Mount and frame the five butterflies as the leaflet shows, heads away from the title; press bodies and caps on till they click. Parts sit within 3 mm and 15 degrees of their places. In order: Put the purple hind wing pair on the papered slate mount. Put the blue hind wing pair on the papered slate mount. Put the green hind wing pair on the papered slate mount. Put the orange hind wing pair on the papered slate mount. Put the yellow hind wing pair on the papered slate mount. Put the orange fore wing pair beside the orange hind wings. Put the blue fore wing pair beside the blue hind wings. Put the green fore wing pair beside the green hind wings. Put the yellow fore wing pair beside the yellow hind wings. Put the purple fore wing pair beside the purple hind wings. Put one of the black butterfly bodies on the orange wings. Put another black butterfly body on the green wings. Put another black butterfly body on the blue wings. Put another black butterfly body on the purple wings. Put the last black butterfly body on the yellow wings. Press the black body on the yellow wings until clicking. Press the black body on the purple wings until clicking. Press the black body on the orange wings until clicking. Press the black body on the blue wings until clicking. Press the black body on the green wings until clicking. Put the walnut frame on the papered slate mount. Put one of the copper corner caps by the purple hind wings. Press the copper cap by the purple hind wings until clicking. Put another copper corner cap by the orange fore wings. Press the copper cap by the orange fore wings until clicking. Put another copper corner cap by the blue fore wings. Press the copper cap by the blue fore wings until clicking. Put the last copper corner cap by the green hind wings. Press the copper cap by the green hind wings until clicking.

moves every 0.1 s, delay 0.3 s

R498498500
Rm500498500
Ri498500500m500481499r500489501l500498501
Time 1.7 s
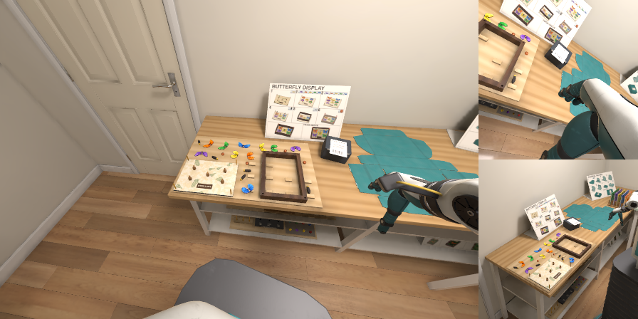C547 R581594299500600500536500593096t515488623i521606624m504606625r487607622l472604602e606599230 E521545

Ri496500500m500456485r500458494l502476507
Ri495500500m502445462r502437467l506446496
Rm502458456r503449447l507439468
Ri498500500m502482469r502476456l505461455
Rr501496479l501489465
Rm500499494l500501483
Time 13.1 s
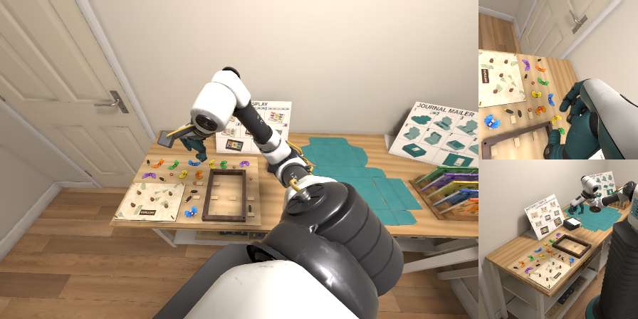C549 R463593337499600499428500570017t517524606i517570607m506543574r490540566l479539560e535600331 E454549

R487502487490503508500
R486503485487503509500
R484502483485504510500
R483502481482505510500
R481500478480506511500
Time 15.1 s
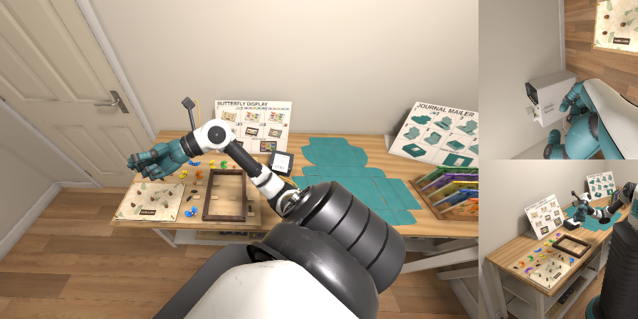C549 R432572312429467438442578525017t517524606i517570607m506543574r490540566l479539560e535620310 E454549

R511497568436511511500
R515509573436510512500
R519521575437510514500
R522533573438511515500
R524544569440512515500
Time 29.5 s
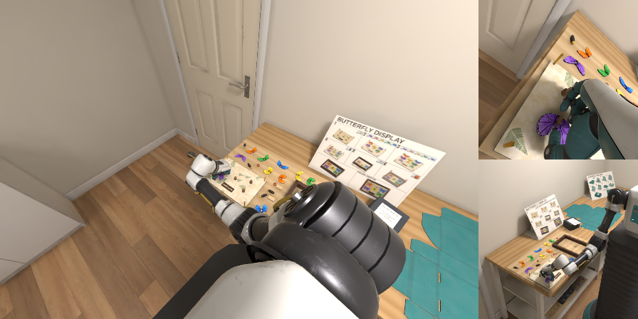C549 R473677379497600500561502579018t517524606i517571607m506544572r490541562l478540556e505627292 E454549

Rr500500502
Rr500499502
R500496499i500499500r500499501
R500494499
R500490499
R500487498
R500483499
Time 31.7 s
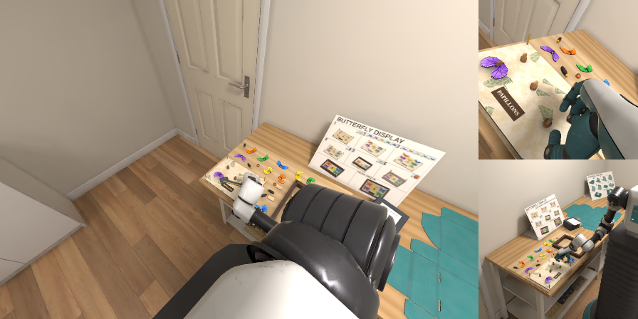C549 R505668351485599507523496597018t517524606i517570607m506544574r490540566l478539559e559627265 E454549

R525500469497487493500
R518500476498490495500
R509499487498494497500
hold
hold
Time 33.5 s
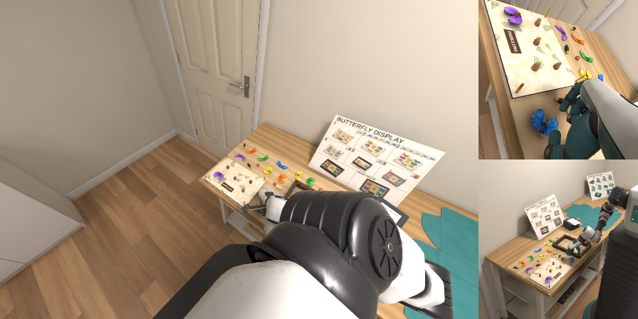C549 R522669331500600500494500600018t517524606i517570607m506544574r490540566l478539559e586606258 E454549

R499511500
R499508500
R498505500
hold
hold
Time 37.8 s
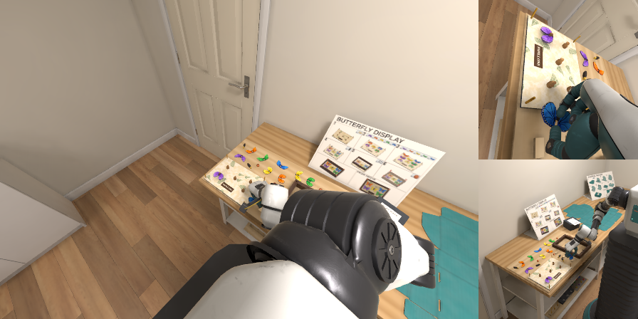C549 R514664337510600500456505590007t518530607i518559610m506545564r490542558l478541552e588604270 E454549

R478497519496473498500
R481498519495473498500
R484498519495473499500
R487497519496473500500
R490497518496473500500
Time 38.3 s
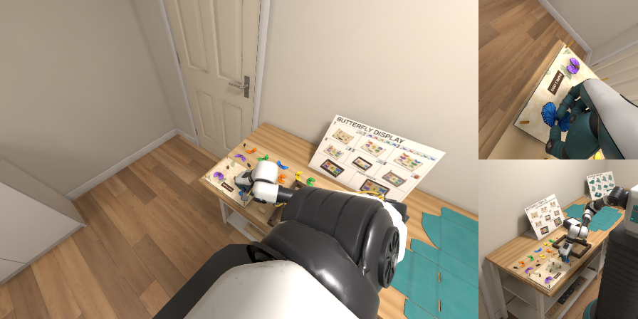C549 R504663346516599499420514558007t518530607i518559610m506545564r490542558l478541552e585601291 E454549

R493497517496473501500
R496496517496474502500
R500496516496474502500
R503497515496474503500
R506499514496474504500
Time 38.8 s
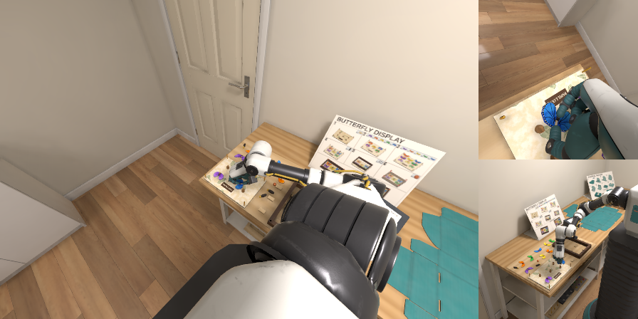C549 R499662356517599499402517513007t518530607i518559610m506545564r490542558l478541552e578599306 E454549

R509500513497473505500
R511503511497473506500
R514507510497473506500
R516513509498474506500
R516519507499475506500
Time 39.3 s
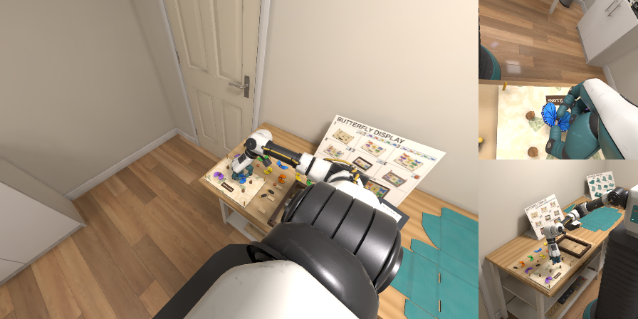C549 R502662364511599500406510466007t518530607i518559610m506545564r490542558l478541552e571599315 E454549

R514521504500479506500
R511518501500485504500
R507510499500492502500
R502503499
hold
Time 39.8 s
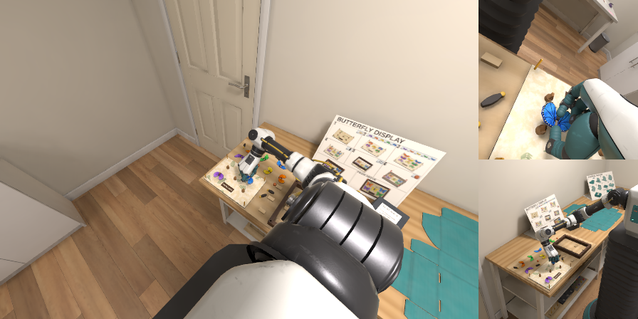C549 R510671367499600499428499431007t518530607i518559610m506545564r490542558l478541552e560605318 E454549

R499498499501500499500
hold
hold
hold
hold
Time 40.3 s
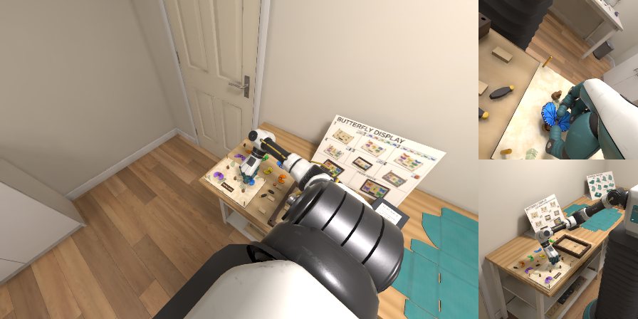C549 R511673367499600500431499428007t518530607i518559610m506545564r490542558l478541552e557606318 E454549

hold
R500498498
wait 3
R501500500498500501500
R502502500497500502500
R500502499
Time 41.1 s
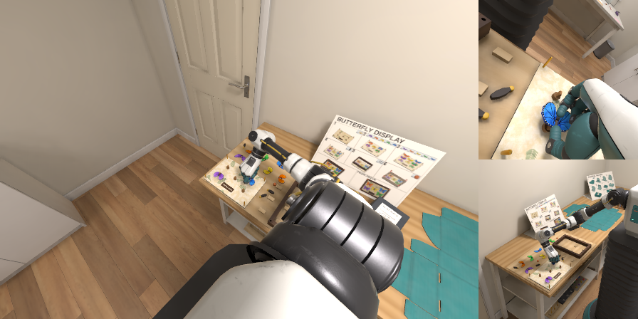C549 R511673367499600500431499428007t518530607i518559610m506545564r490542558l478541552e558606318 E454549

R499502499
R499502499
R500503499
R500503499
R500503499
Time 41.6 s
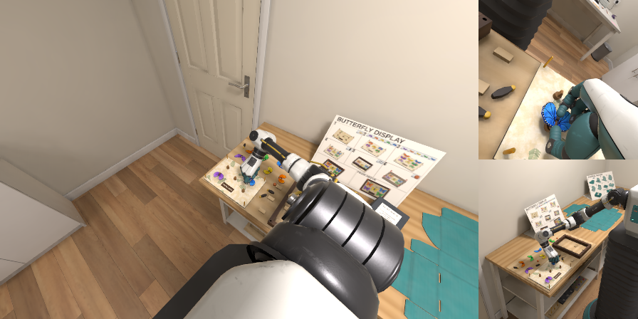C549 R511674367497600497431496428007t518530607i518559610m506545564r490542558l478541552e556607318 E454549

R500503499
R499503499
hold
hold
R500498499
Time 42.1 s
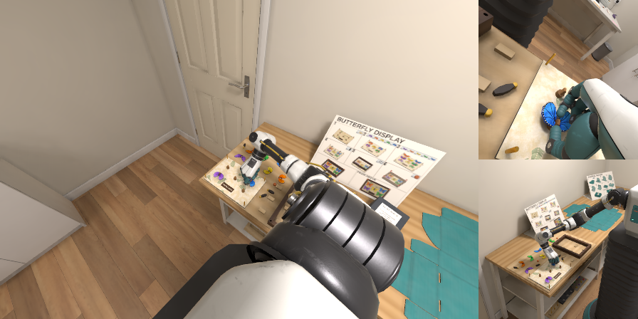C549 R511676367497600497431496428007t518530607i518559610m506545564r490542558l478541552e554608318 E454549

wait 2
Rt500502498i501494496m500500501
Rt500499500i500501498m500499504r500500502l501499502
Rt499495500i499508498m500498508r500499506l501498506
Rt499493501i498510499m500499508r500498507l500499504
Ri498510499m500500506r500500504
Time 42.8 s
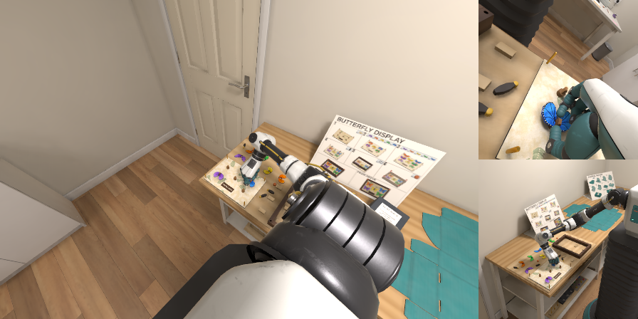C549 R511677367497600497431496428007t518530607i518559610m506545564r490542558l478541552e554608318 E454549

Rt500498499i499505500r500500502l500500502
Ri500501500r500500502
hold
Rl500500501
Rl500500501
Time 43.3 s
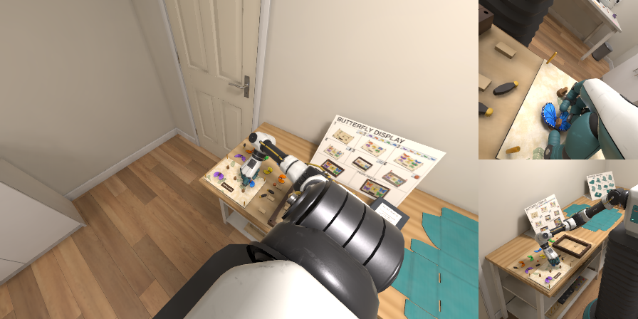C549 R511677367497600497431496428019t517523608i517570607m506543574r490541564l478540557e554608318 E454549

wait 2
R499496499
R499493499
R500490499
R500487498
R500484499
R500482499
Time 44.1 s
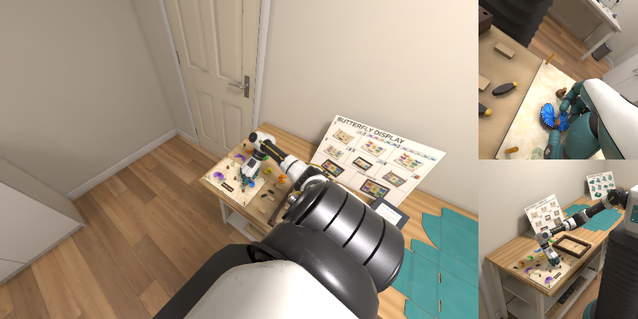C549 R511676367497600497431496428018t517524606i517570608m506543574r490540566l479539559e554608318 E454549

R500483499
R500486499
R500492499
R499496499
hold
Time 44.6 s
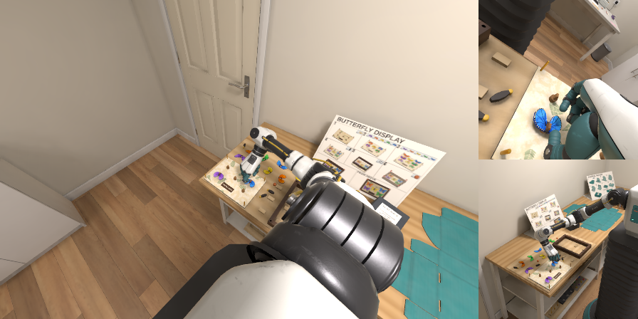C549 R511669367497600497431496428018t517524606i517570608m506543574r490540566l479539559e559604319 E454549

hold
B496499496
B486497486
B472495472
B461494460
B454493453
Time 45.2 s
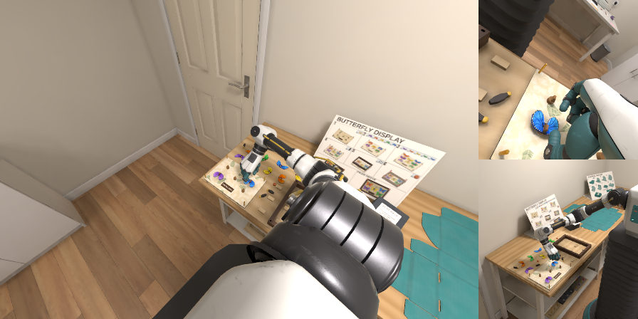C549 R512667367497600497431496428018t517524606i517570608m506543574r490540566l479539559e561603319 E454549

B453493453
B458493458
B470495469
B485498484
hold
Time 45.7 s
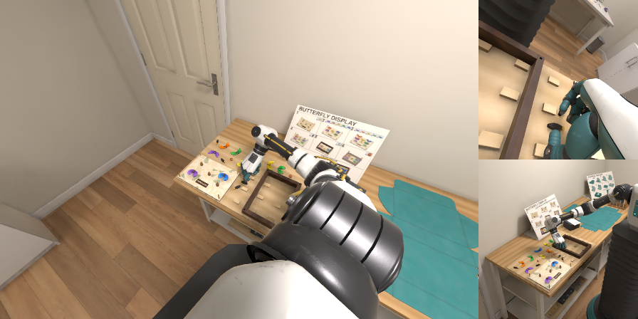C549 R512667367497600497431496428018t517524606i517570608m506543574r490540566l479539559e560602319 E454549

hold
hold
hold
hold
hold
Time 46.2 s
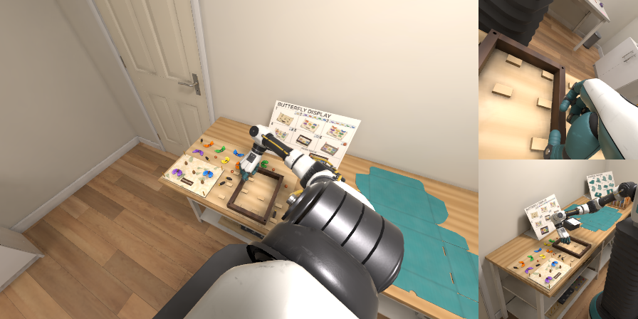C549 R510667368497600497431496428018t517524606i517570608m506543574r490540566l479539559e559604320 E454549

hold
hold
hold
hold
R503498505500505499500
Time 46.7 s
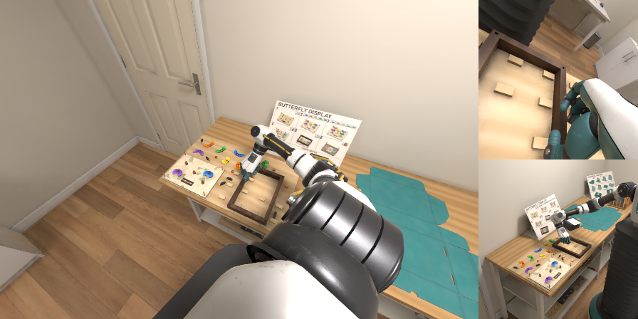C549 R511667367497600497431496428018t517524606i517570608m506543574r490540566l479539559e560603319 E454549

R507497512501512499500
R511496521501519498500
R513496527501525498500
R514496529501527498500
R515496529501527498500
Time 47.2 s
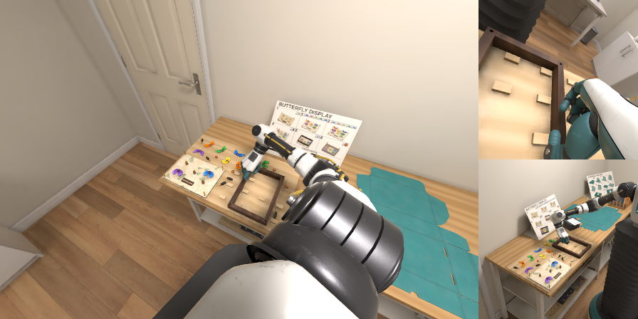C549 R513667370498600498426497433018t517524606i517570608m506543574r490540566l479539559e561602320 E454549

R516496529501527499500
R516496528501528500500
R517497527501528500500
R517500526501528499500
R516504525501527500500
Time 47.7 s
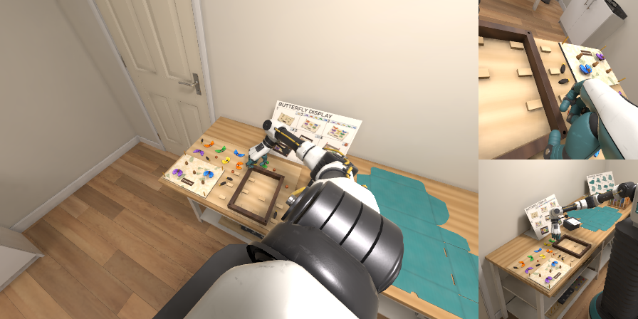C549 R520666385500600499404500474018t517524606i517570608m506543574r490540566l479539559e565595322 E454549

R515508521501526500500
R512512515501522500500
R508514508501517500500
R503509502501510500500
hold
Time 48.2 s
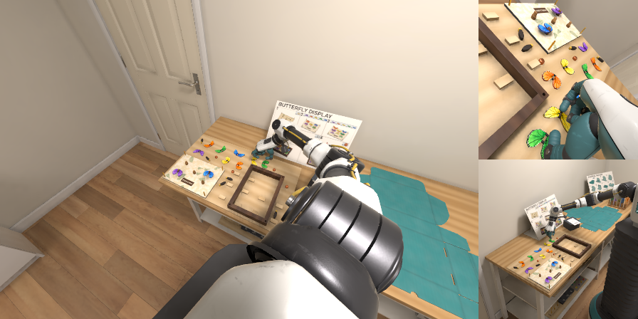C549 R529668399500600499402500522018t517524606i517570608m506543574r490540566l479539559e568593322 E454549

hold
hold
hold
R501506499
R503513498500500499500
